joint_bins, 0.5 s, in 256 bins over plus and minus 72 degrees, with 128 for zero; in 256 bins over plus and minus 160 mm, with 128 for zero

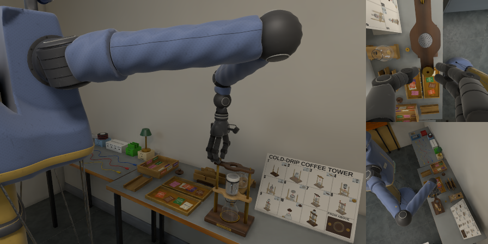R joints 106 55 -119 116 -72 1 -36, 661 -360 312, 1 0 -100, -100 -9 -1, 38, tips 0 -31 176, 15 29 178, -15 30 178. Torso joints 900. Base. Camera -183 -968 735, 68 69 -25, 71 -70 2

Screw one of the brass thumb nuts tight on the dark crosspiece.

130 127 124 128 130 129 37 45 128 133 127 128 124 127 128 124 127 128 128 128 128
